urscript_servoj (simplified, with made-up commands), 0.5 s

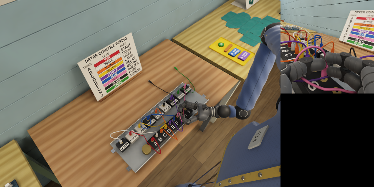R joints 16 71 -108 113 72 14 131, 407 -358 75, 88 47 -9, 47 -88 7, 0, tips 0 -14 159, 15 5 158, -15 10 160. Torso joints 894. Base. Camera 307 243 1031, 31 -52 -80, -87 -49 -2
servoj([0.2798, 1.2410, -1.8849, 1.9729, 1.2559, 0.2363, 2.2835])
rq_move(255)
set_thumb([0.000, -0.014, 0.159])
set_index([0.015, 0.005, 0.158])
set_middle([-0.015, 0.010, 0.160])
set_torso([0.894])
set_base([0.000, 0.000, 0.0000])

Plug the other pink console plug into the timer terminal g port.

servoj([0.2776, 1.2350, -1.8828, 1.9632, 1.2567, 0.2353, 2.2885])
set_thumb([0.000, -0.009, 0.155])
set_index([0.015, 0.004, 0.158])
set_middle([-0.015, 0.004, 0.158])
set_base([0.000, 0.000, 0.0002])
